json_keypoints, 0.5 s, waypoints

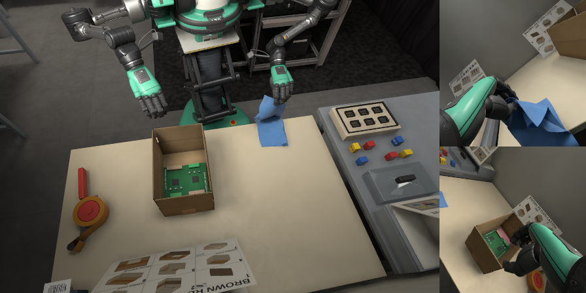R 499 -323 1095, 9 2 -100, 96 26 10, 45, tips 15 17 125, 21 77 125, 4 77 126, -12 77 121, -28 79 110. L 503 126 956, 43 -8 -90, -88 19 -44, 0, tips 15 -46 122, 22 -58 126, 3 -55 125, -12 -50 122, -27 -52 109. Base. Camera 1051 -308 1711, -48 17 -86, 33 94 0
{"right": {"points": [487.9, -325.0, 1214.2, 468.1, -331.2, 1091.7, 530.3, -314.6, 1097.9], "thumb": [14.7, 17.0, 124.6], "index": [21.2, 76.6, 125.2], "middle": [3.9, 76.8, 125.7], "ring": [-12.3, 77.1, 121.2], "little": [-27.6, 79.2, 109.6]}, "left": {"points": [451.6, 135.7, 1064.1, 494.5, 127.9, 951.9, 512.1, 124.0, 960.6], "thumb": [14.9, -45.7, 121.8], "index": [21.8, -57.9, 125.6], "middle": [3.5, -55.2, 124.6], "ring": [-12.2, -50.4, 121.6], "little": [-27.0, -52.4, 109.3]}, "base": [0.0, 0.0, 0.000]}

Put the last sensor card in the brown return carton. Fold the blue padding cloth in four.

{"right": {"points": [487.9, -325.0, 1214.3, 468.2, -331.1, 1091.7, 530.2, -314.5, 1097.9], "thumb": [14.8, 16.8, 124.6], "index": [21.1, 76.7, 125.2], "middle": [4.0, 76.0, 125.6], "ring": [-12.3, 77.2, 121.2], "little": [-27.7, 78.6, 109.6]}, "left": {"points": [578.2, 115.6, 1030.2, 551.2, 123.7, 913.2, 570.4, 118.7, 910.1], "thumb": [19.8, -75.9, 103.9], "index": [19.5, -35.3, 115.3], "middle": [4.5, -45.6, 120.1], "ring": [-12.2, -51.2, 121.6], "little": [-27.0, -52.3, 109.3]}, "base": [-0.1, 0.3, 0.000]}
